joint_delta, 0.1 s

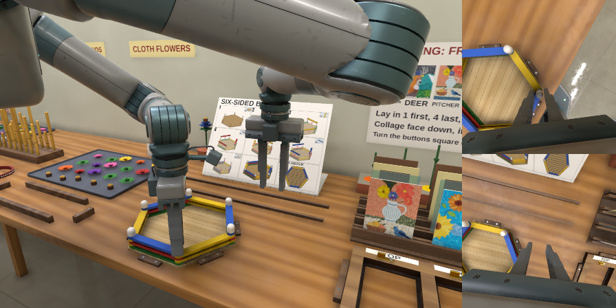R joints 69 40 -88 106 71 -83 37, 561 -199 121, 0 0 -100, 49 -87 0, 36. L joints 52 -8 -99 102 52 -96 80, 300 -180 52, 0 0 -100, -52 -85 0, 26. Torso joints 805. Base. Camera 50 -682 440, 59 74 -32, 78 -62 -1

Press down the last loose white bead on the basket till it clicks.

L504499504506505494503506 B500500500
